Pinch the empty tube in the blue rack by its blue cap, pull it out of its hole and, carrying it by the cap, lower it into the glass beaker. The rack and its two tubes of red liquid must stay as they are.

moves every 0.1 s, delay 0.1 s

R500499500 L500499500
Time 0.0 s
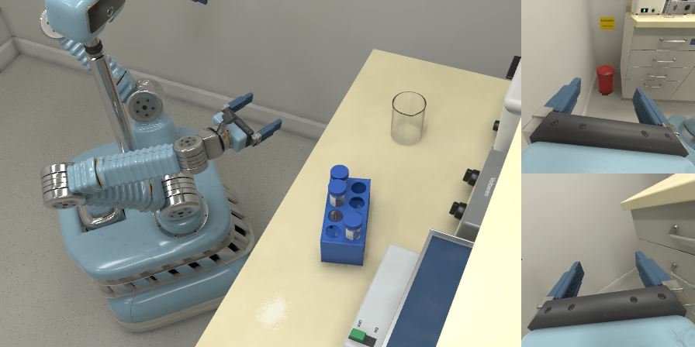C549 R474800561573510567564522427094e353807517 L440794687588527461456518412094e323800669

R500497500 L500497500
R500491500e500491500 L500490500e500491500
R500483500e500482499 L501482500e500482500
R500475500e500477500 L501476500e500477500
R500471500e501476502 L500472499e501477500
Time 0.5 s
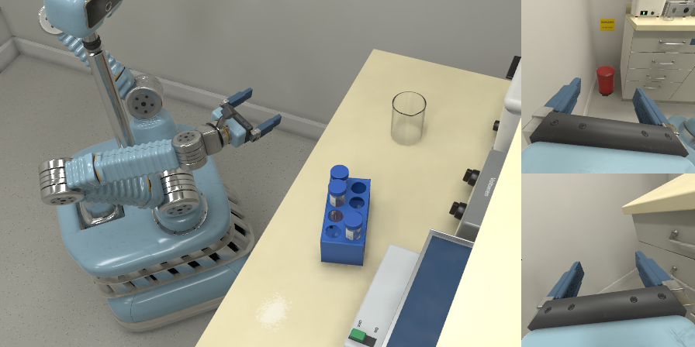C549 R474795561573510567564522427094e353804517 L440789687588527461456518412094e323796669

R501473500e501477502 L500473499e501478499
R501477499e500479500 L500477500e500479500
R500480499e500480500 L500479500e500480500
R500480500e499480500 L500479500e500480500
R500479500e500479500 L500478500e500479500
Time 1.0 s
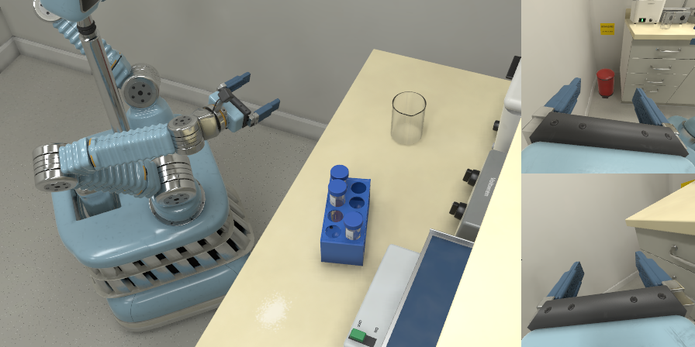C549 R474783561573510567565522427094e353792517 L440778687588527461456518412094e323784669

R500482500e500480498 L501482500e499480500
R500489500e499486497 L500489500e498485500
hold
L500499500
hold
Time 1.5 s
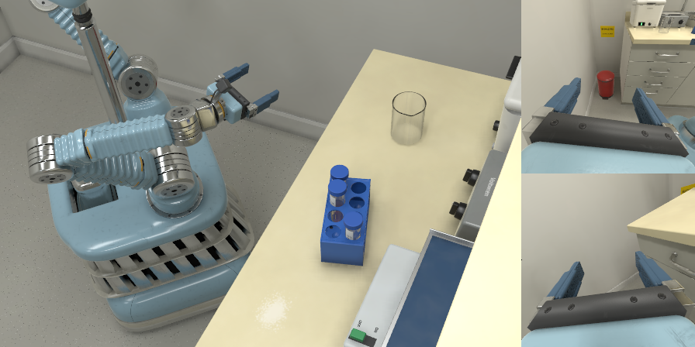C549 R474777561573510567564522427094e353784517 L440771687588527461456518412094e323776669

hold
R501498498
R503494490499503502500
R506489479498507503500
R509483467498511504500
R512479458497514506500
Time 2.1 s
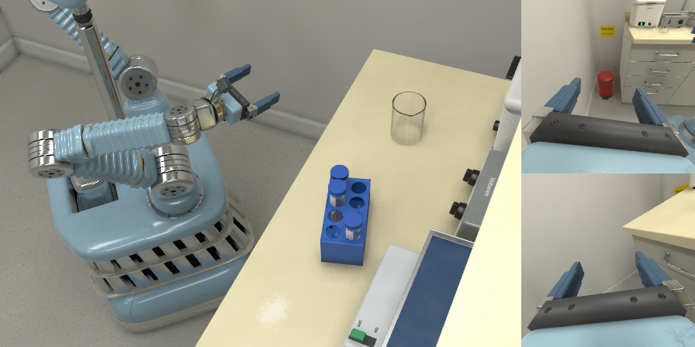C549 R475775558575512565562522424094e352782521 L440771687588527461456518412094e323776669

R513477450496516507500
R513478447496517507500
R512479446496517507500
R512479446496517508500
R512480444496517508500
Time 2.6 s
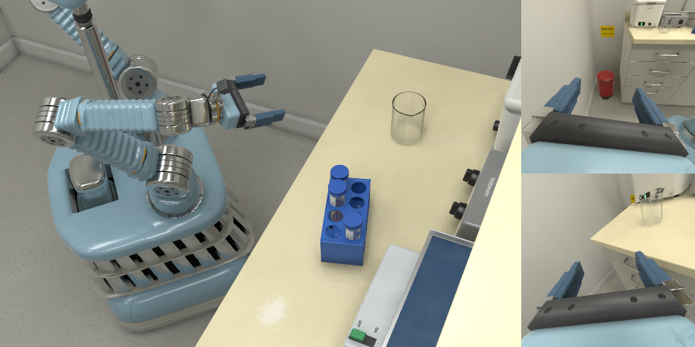C549 R482764531588527539534522409094e359771536 L440771687588527461456518412094e323776669

R511481444496517507500
R511481443496517507500
R511482444496517507500
R512484444496517507500
R511484444495518506500
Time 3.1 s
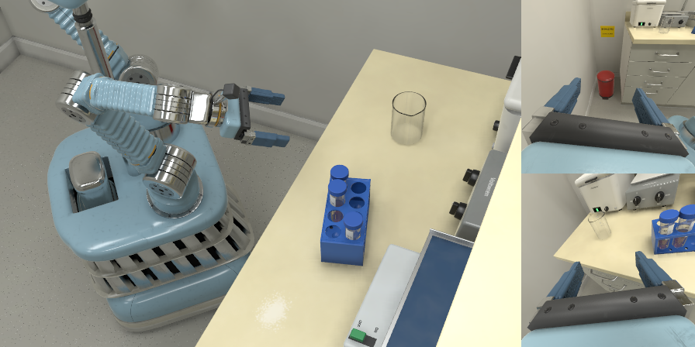C549 R487754501590542509502518402094e376761541 L440771687588527461456518412094e323776669

R512485442495518507500
R512486442496517507500
R514489443496517507500
R515491443495517506500
R518495446495516506500
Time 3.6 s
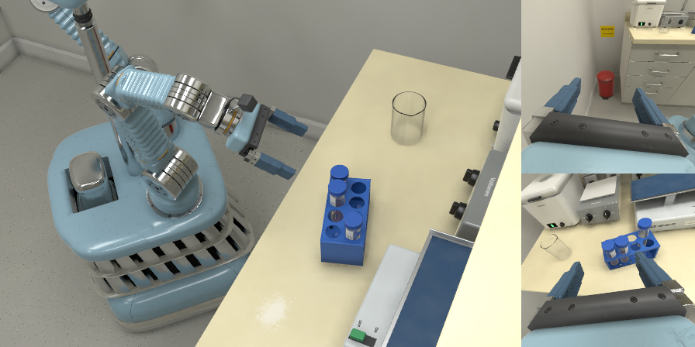C549 R494747471582553478470508405094e399756535 L440771687588527461456518412094e323776669

R519500453496514505500
R518504466498509503500
R516506478
R509503490
R503500497
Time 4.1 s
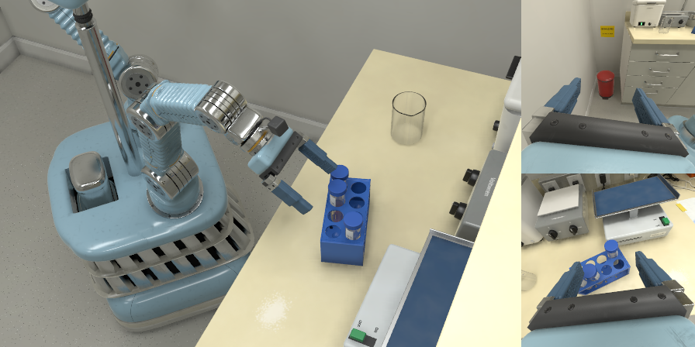C549 R503748450571558460451500413094e418760523 L440771687588527461456518412094e323776669

hold
hold
hold
hold
R500497501
hold
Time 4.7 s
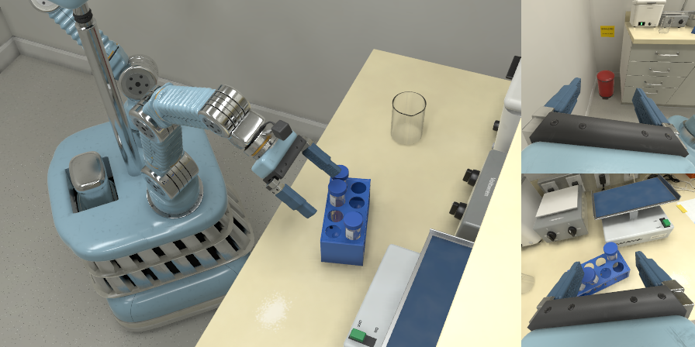C549 R503749449571557460451500413094e419760522 L440771687588527461456518412094e323776669

hold
R499498500
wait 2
R504503496499500499495
R510507491498500498500
R515510487497500496495
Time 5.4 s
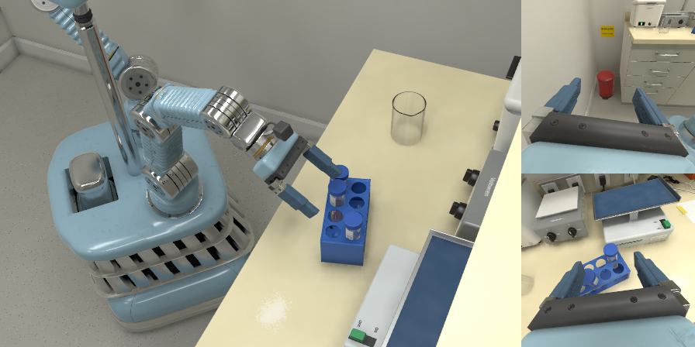C549 R504749449572557460451500413089e419760522 L440771687588527461456518412094e323776669

R518511486497500495500
R517510487498500496495
R516509489498500497500
R513508492499500498495
R511506494
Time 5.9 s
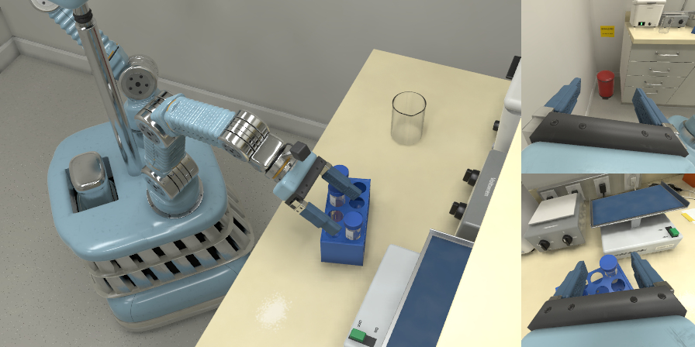C549 R514755441575550458451499413074e422762519 L440771687588527461456518412094e323776669

R509504495500501500495
R507503496
R503501498500500500495
hold
hold
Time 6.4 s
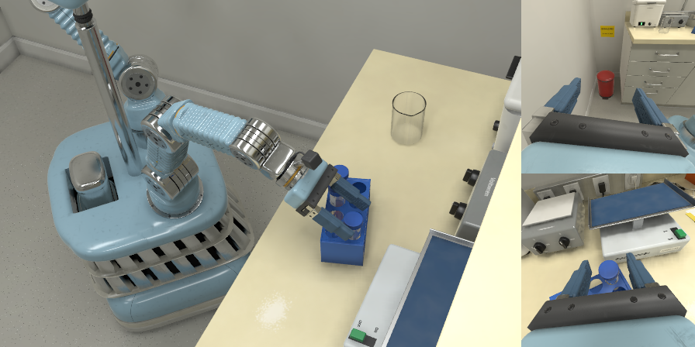C549 R518758439575550457451500413064e425763517 L440771687588527461456518412094e323776669

R499498501500500500495
hold
R500498500500500500495
hold
R499499500500500500495
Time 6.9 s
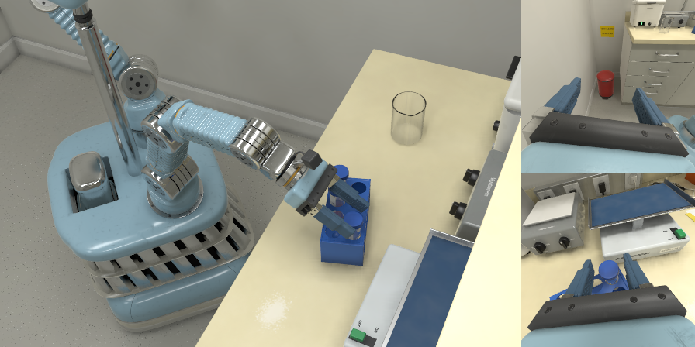C549 R518758439575550457451500413054e425763517 L440771687588527461456518412094e323776669

hold
R499498501500500500495
hold
R500498500500500500495
hold
